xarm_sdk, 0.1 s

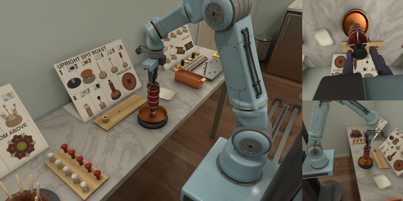R 504 -54 246, 0 1 -100, -20 98 1, 38. Base. Camera 5 611 722, 49 -63 -60, -78 -62 1
arm.set_servo_cartesian([504.3, -53.5, 246.1, 179.7, 0.0, -168.6])
arm.set_gripper_position(443)
base.move(0.0, 0.0, 0.0)

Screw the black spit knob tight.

arm.set_servo_cartesian([509.3, -53.4, 246.1, 179.7, 0.0, -152.1])
